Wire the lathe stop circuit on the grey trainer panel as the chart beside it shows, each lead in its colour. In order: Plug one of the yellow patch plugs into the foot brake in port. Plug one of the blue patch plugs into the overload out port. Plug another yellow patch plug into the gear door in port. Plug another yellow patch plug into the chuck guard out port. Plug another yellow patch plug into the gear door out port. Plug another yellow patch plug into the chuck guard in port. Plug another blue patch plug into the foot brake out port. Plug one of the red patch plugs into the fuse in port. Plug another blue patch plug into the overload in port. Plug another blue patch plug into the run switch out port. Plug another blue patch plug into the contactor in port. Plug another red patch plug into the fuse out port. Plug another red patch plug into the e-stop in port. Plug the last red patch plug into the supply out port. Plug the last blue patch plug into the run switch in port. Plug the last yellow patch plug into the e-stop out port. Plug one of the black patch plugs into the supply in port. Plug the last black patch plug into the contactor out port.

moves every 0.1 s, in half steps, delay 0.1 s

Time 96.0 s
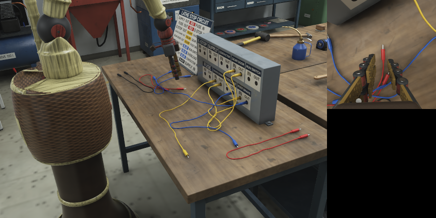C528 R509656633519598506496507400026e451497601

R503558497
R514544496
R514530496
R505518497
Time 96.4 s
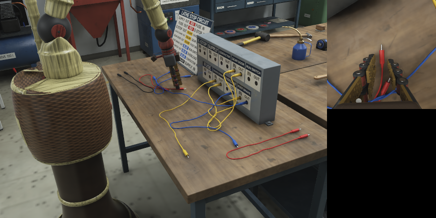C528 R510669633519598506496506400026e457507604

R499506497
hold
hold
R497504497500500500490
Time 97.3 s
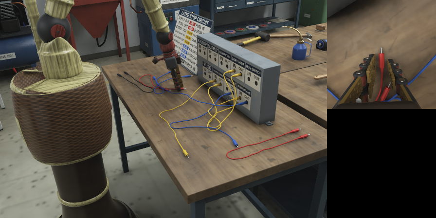C528 R511671633519598506496507400023e458509604

R497504491500500500483
Re511504510
hold
hold
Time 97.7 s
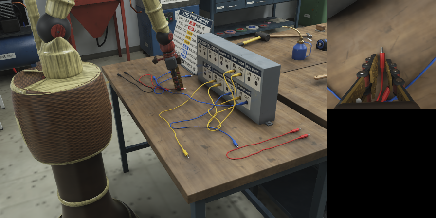C528 R511671633520598507496508400017e459508605

hold
R498502493498500499500
R498502493
hold
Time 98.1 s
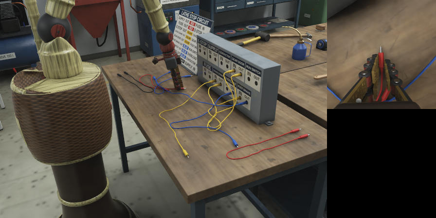C528 R511671633520598507496508400011e459508605

hold
hold
hold
hold
R497480495
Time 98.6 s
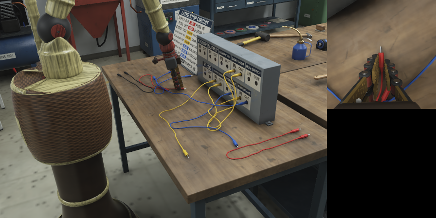C528 R511671633520598507496508400011e459508605

R497452495498498499500
R505418497498492499500
R509406497496482501500
R529428501494460500500
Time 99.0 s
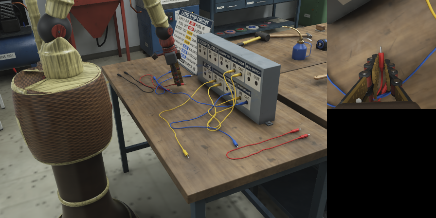C528 R511662632520598506498507400011e455501602

R549462505490442499500
R573496515492450499500
R586512526494468498500
R574516524499484497500
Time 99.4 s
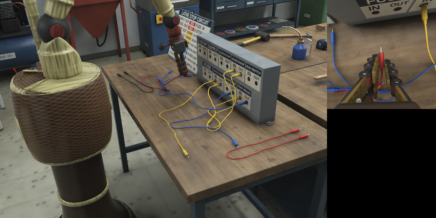C528 R521653634518598507532501405011e458498600

R551510519501494498500
R521504507
R504496499
hold
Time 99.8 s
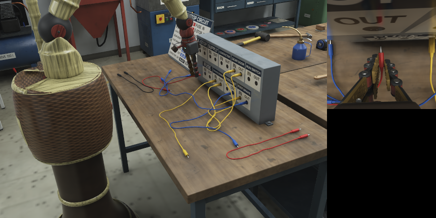C528 R534657639517598507539500408011e464505603

hold
hold
hold
hold
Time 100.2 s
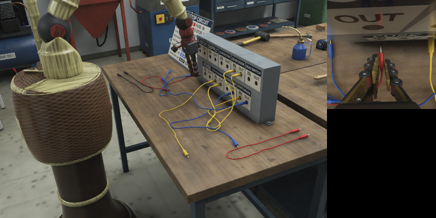C528 R534657639518598507539500408011e464505603

hold
R506494500
R512494502
R513496504
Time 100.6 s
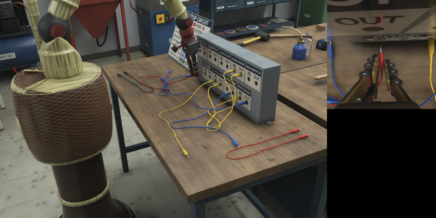C528 R534656639518598507539500408011e465505603

R510498503
R508498502
R508496501
R508496501
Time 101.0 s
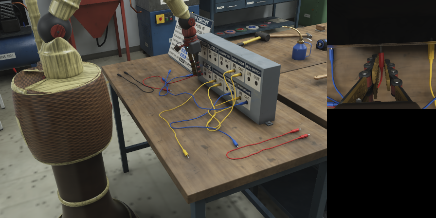C528 R537656640518598507539500408011e466506603

R510494503
R508494502
hold
hold
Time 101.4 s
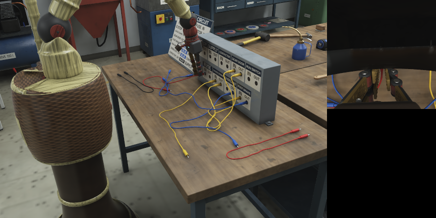C528 R538656640517598507539500408011e467507604

R511494504501500496500
R519494506
R520492509504500495500
R522492509
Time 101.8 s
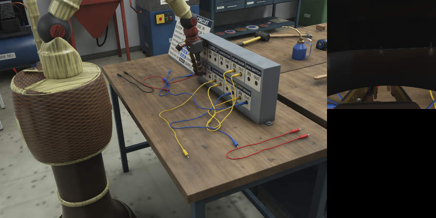C528 R539657641517598507539499408011e467508604

R522492509
R515492505
R510492503501498496500
R504494501
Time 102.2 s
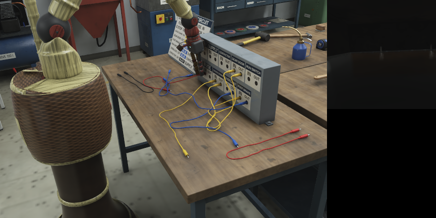C528 R540657641518598507538500408011e468509604

R500494500501500498500
R497494497
hold
hold
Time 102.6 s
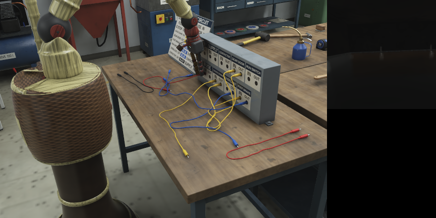C528 R540657641518598507539499408011e467508604

hold
R499496497500500500515
hold
hold
hold
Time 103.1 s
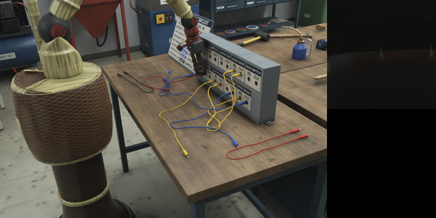C528 R540657641518598507539499408011e467508604

hold
hold
hold
hold
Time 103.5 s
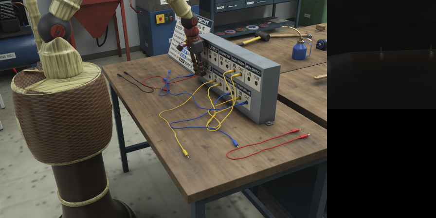C528 R540657641518598507539499408026e467508604

hold
hold
R491478495
R478458489
R450452479
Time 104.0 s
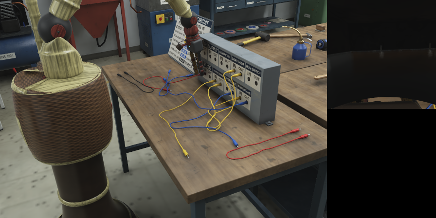C528 R539654641518598507539499408026e466507604

R425460480502500501500
R426478520503500503500
R443496566505502504500
R458510596505504504500
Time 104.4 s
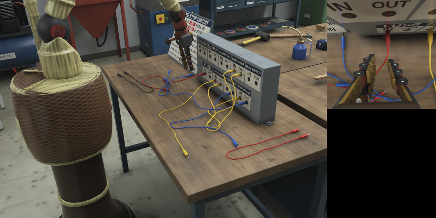C528 R525647643518598509539502408026e457497602

R468514603505502504500
R489510599505502504500
R504506590505502504500
R515502570506502502500
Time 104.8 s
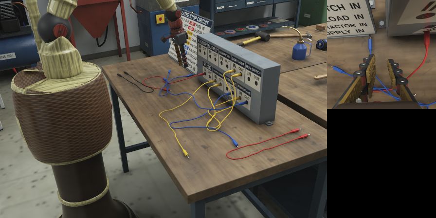C528 R521651665516598511536505407026e455502613

R518502548
R512498523
hold
hold
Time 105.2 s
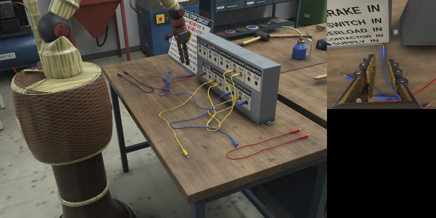C528 R524652674515598512535506407026e457507618

hold
R497514497502500501500
R496536494502502501500
R496558492
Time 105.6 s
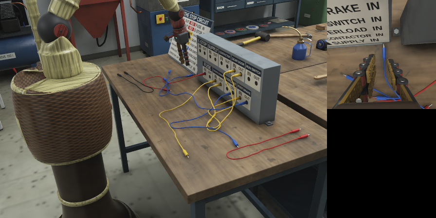C528 R523654674515598513535507407026e457508619

R499564496503504499500
R506558500
R513544504
R512528502
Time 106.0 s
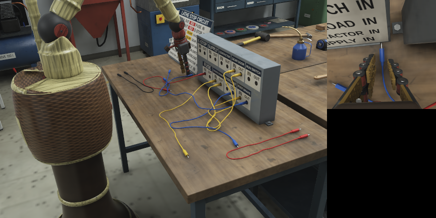C528 R524668674515598514533508406026e461517622

R504516499
R501506498
hold
hold
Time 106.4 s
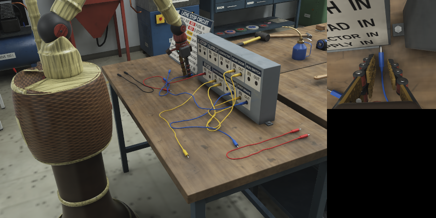C528 R526671675516598514533508406026e464521623

R500502500500500500474
hold
hold
hold
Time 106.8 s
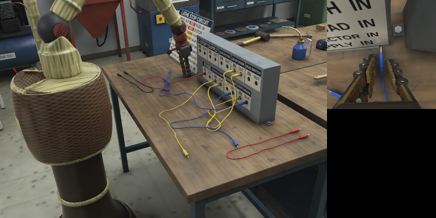C528 R526671675516598513533507406025e464521623

hold
hold
hold
hold
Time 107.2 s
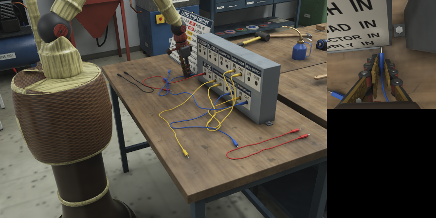C528 R526671675515598514533508406011e464521623

R497500495
hold
hold
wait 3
R477488488
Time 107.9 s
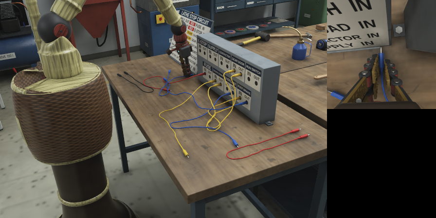C528 R526671675515598514533508406011e464521623

R456472479
R461430483
R480394483
R500388462
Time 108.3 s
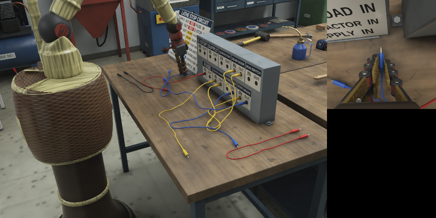C528 R520665672516598514533508406011e459513621

R513404433497498501500
R526428406
R530448388496498501500
R531458380
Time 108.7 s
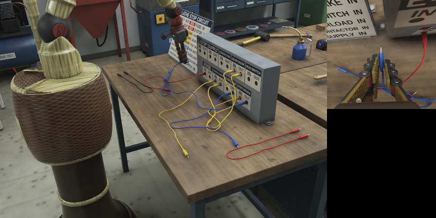C528 R522645660516598514534508406011e454498609

R530456382496498499500
R528456381496498499500
R528458381496498501500
R531458380496498501500
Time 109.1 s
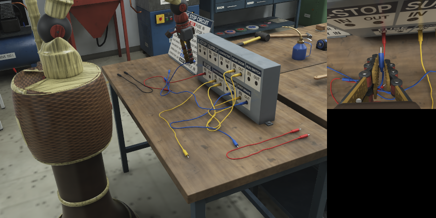C528 R528636634517598513536506407011e453490594

R531460380494498498500
R531462378
R529472379496498499500
R526506387496498499500
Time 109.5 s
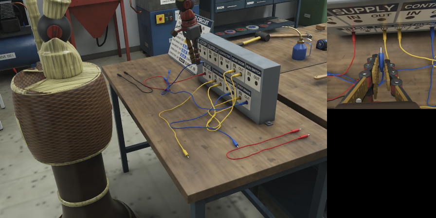C528 R534628609517598511537504407011e452485580

R526546401
R520586426496500499500
R517608453
R537602483496498499500
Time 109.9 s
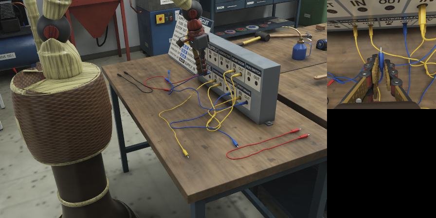C528 R539637588517598510538503408011e459490572

R559582505
R563550519
R552526521
R527506513
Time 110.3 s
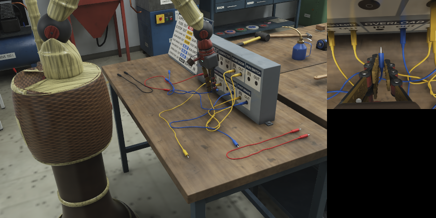C528 R551656587516598508539501408011e473506573

R505498504
hold
hold
hold
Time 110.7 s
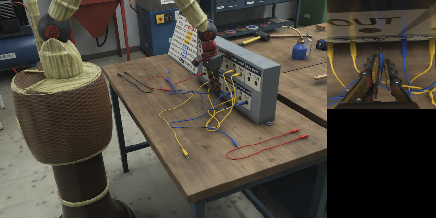C528 R554657589517598508539501408011e475508574

hold
hold
hold
R497496501
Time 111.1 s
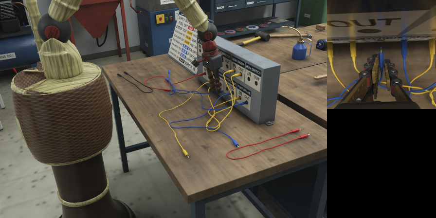C528 R555658589517598508539501408011e476508574

R497496503
hold
hold
hold
R504492501
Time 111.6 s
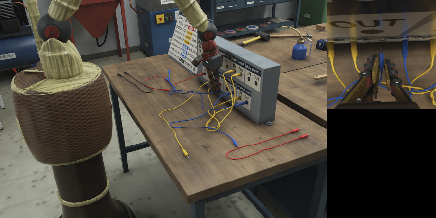C528 R554658589517598508539501408011e475508574

R510488503
R510490503
R509494505
R507498504
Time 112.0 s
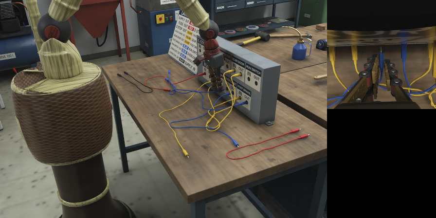C528 R557656590517598508539501408011e476508574

R507496504
R507496504501500498500
R509496505
hold
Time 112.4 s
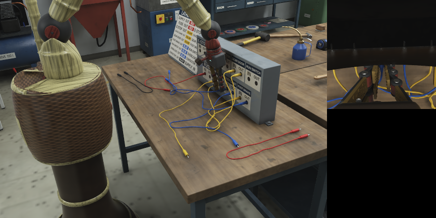C528 R558657590517598508539501408011e477509575

hold
hold
hold
R507494504501500498500
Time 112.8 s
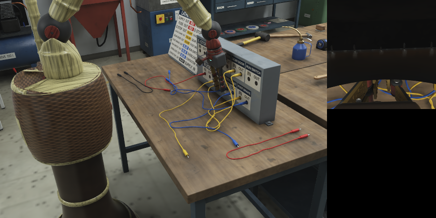C528 R559657591517598508539501408011e477510575

R513492506501500496500
R518492508
R523492512
hold
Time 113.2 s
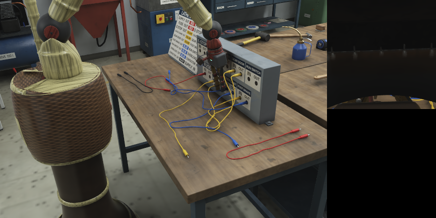C528 R560657591517598508539501408011e478511575

hold
R507494504
R502494501501500496500
R498494499501500498500
